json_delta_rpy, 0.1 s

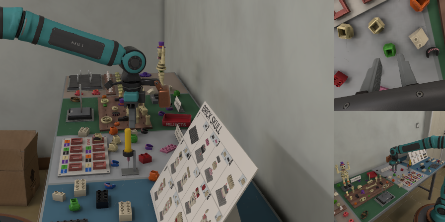R 587 144 75, 0 0 -100, 10 99 0, 29. Base. Camera 591 -1406 641, 7 94 -32, 100 -7 0

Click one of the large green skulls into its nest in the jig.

{"arm": {"position": {"x": -0.5, "y": 0.0, "z": -4.0}}}
